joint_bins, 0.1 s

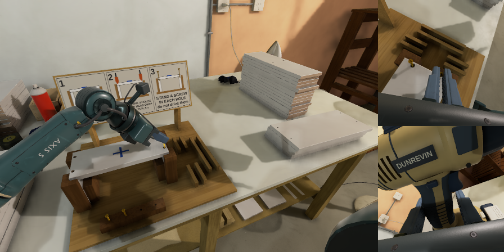R joints -38 65 86 92 42 -52 -124, 295 -815 419, 63 -76 -13, -65 -43 -62, 50. L joints 68 10 -61 82 -107 69 -12, 523 -116 175, 17 -64 -75, -96 -26 1, 7. Torso joints 388. Base. Head -22 36. Camera 111 -34 512, 76 -30 -58, -37 -93 0

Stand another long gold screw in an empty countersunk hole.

128 128 128 128 128 128 128 92 126 128 127 128 127 127 127 0 128 128 128 128 128 128
